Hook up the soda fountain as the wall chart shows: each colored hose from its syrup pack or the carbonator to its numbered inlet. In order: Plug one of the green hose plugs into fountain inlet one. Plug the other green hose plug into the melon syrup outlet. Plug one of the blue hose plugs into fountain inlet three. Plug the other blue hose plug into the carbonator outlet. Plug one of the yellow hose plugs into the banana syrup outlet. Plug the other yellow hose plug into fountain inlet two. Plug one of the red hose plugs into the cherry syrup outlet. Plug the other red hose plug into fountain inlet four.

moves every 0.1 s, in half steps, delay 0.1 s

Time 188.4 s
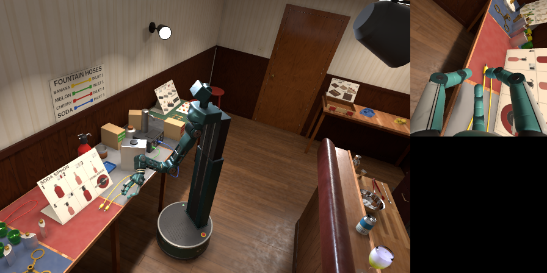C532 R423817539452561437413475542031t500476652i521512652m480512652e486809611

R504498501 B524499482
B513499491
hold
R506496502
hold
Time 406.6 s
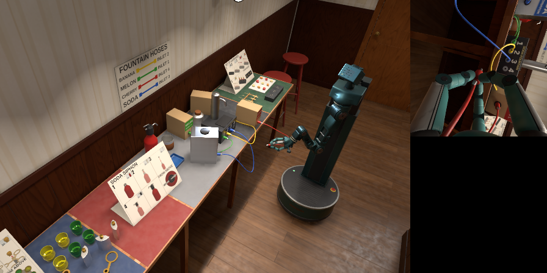C540 R641860671407534514475414543011t500483651i508504647m486508651e734873680

R446422509468518512500t499526484i489493493m526477477
R433424514467520510500t499526484i489493493m526477477
R421428520468522508500t499526483i490493493m526477477
R410442526471524503500t499526483i490493493m526477476
R403458532473526501500t499528482i488492492m528476474
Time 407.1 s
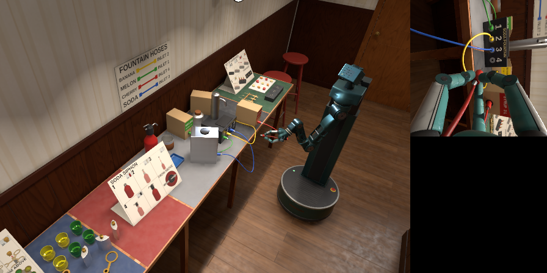C540 R625840675407529522494428569011t500483651i508504647m486508651e713866679

R399476537476530500500t499531479i484490489m531474470
R398496539478532499500t499533476i481488485m534473465
R399514541482534501500t499534475i479487484m536472463
R402528545488532503500t499534475i480487484m536472463
R414532541492524503500t498532477i480487484m535472463
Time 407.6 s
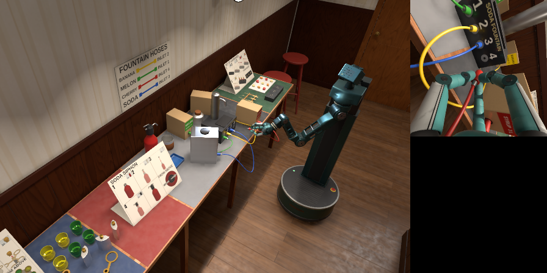C540 R599836685416536540515445582011t500484651i507504647m486508651e695854680

R433530534497514503500t498532477i480487484m535472464
R459522524499506502500t498532477m535472463
R482512512t498533477i480488485m535472463
Rt498531479i483489488m533473467
R501502498t498526484i490493493m527475474
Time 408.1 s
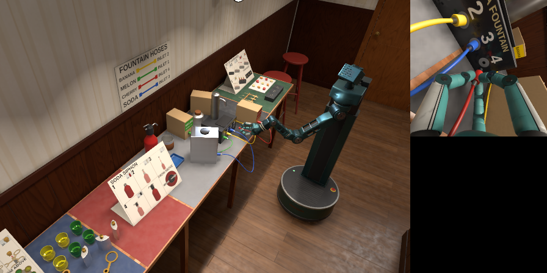C540 R584842693421537549527449581011t500484651i508504647m486508651e689848681

Rt498525485i492494495m526475476
Rt498527483i492494495m526475475
Rt498527483i492494495m526475475
R500500500t498527482i492494495m526475475
Rt498527483i492494496m527475475
Rt498527483i492494496m527475475
Rt498527483i492494496m527475475
Rt498527483i492494496m527474475
Rt498527483i492495496m527474475
Rt498527482i493495495m527474474
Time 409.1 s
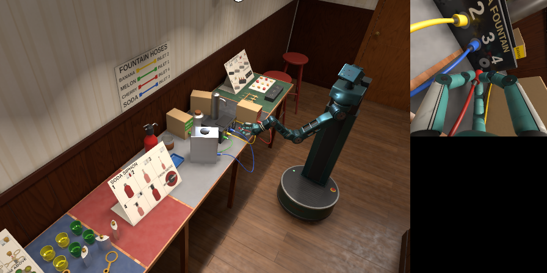C540 R584842693421536549527448581011t500484651i508505648m486508651e689849681

Rt498527482i493495495m527474474
Rt498527483i493495496m527474475
Rt498527482i493495496m527474474
Rt498527482i493495496m527474474
Rt498527482i493495496m527474474
Rt498527482i493495496m527474474
Rt498527482i493495496m527474474
Rt498528482i494495496m527474474
Rt498528483i494495497m527473474
Rt498528482i494495497m527473474
Rt498528482i494495497m527473474
Rt498528482i494495497m527473474
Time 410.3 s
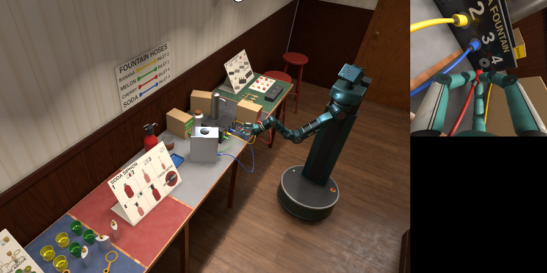C540 R584842693421536549527448581011t500484651i508505648m486508651e689849681

Rt498528482i494495497m527473474
Rt498528482i494495497m527473473
Rt498528482i494496497m527473473
Rt498528482i494496497m527473473
Rt498528482i494496497m527473473
Rt498528482i494496497m527473473
Rt498528482i494496497m527473473
Rt498528482i494496497m527473473
Rt498528482i494496497m527473473
Rt498528482i494496497m527473473
Rt498528482i494496497m527473473
Rt498528482i494496497m527473473
Rt498528482i494496497m527473473
Rt498528482i494496497m527473473
Rt498528482i494496497m527473473
Rt498528482i494496497m527473473
Rt498528482i494496497m527473473
Rt498528482i494496497m527473473
Rt498528482i494496497m527473473
Rt498528482i494496497m527473473
Rt498528482i494496497m527473473
Rt498528482i494496497m527473473
Rt498528482i494496497m527473473
Rt498528482i494496497m527473473
Rt498528482i494496497m527473473
Rt498528482i494496497m527473473
Rt498527482i494496497m527473473
Rt498527482i494496497m527473473
Rt498528482i494496497m527473473
Rt498528482i494496497m527473473
Rt498527482i494496497m527473473
R495500502501502498500t498527482i494496497m527473473
R484500506505504498500t498527482i494496497m527473473
R479498508508504497500t498527482i494496497m527473473
R479500508508502497500t500523487i481489485m528484479
R482500507505502498500
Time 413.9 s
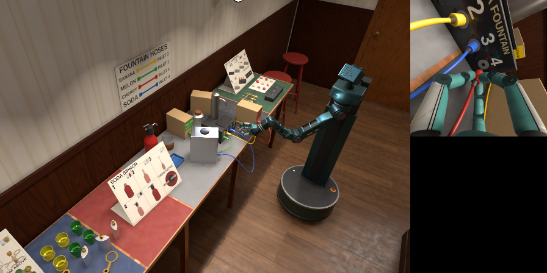C540 R581842694422536552527445579011t500484651i508505648m486508651e687846681

R486500507
R489500506
R491500505t500525485i480488484m530482477
R493502506t500524486i481489485m529483478
R495502507i482489486m529483479
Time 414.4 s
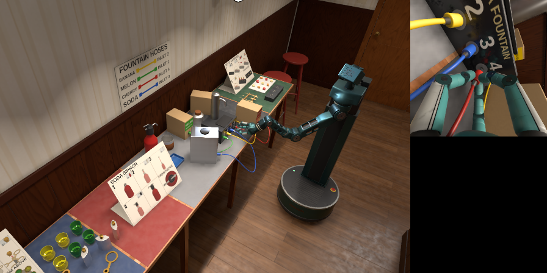C540 R578842696423535553527443578011t500484651i507504647m486508651e685844681

hold
R496500505t500527484i478487483m532482475
R494500504t500530481i475486478m535480470
R492500503t500533478i472484474m538478465
hold
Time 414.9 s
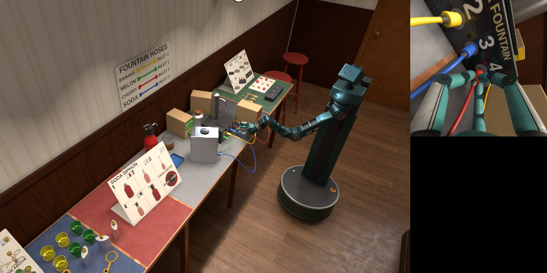C540 R577842697423535553527443578010t500484651i507504647m486508651e684843682

R497500503
hold
hold
hold
R493502506488500508500
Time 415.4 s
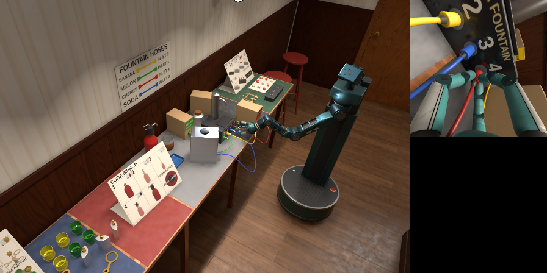C540 R576842697423536553527443578010t500484651i507504647m486508651e684843682

R490502509474500515500
R486504512467502521500
R483506514467502521500
R483508514467500521500
R486508513471500518500
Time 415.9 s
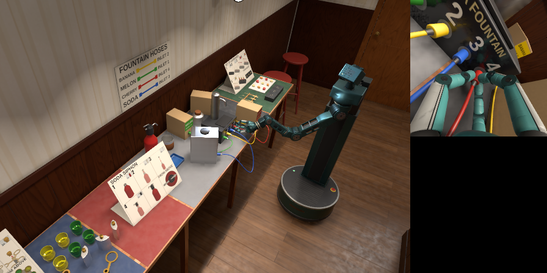C540 R575842698418536545534467588010t500484651i506504647m486508651e686845686

R482508512494500504500
R478508510517500490500
R477508508529500482500
R483508504528500481500
R488508503519500486500
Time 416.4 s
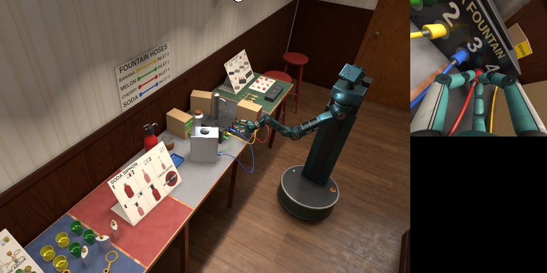C540 R574842699419535546533462586010t500484651i506504646m486508651e685845686

R490508502
hold
hold
R495504502
R498504499
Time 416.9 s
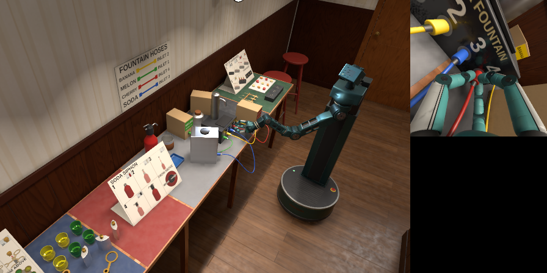C540 R574842699420536548532456584010t500484651i506504646m486508651e684843685

R501504498
hold
R500502500
R497502501t500532479i474485476m538478467
Rt500525485i481489484m530483477
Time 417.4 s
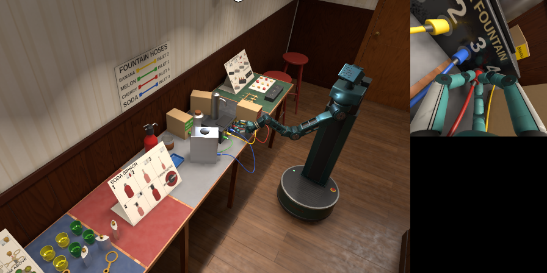C540 R574842699420536548531456584010t500484651i506504647m486508651e684843685

Rt500508496i498499499m512493493
R503502499t500495501i512507506m496502501
R509502495t500495501i513508506m496503501
R518498488t500492501i516509506m493504501
R528490480t500493501i508504502
R537474475t500494500i503502500m497502500
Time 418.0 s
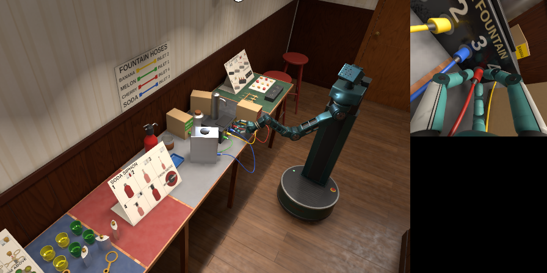C540 R576842698421536549531456584026t500478652i518511652m481511652e685844684

R539464475t500498500
R527474483t500501500m501500500
R511488494t500503500
hold
R500498500
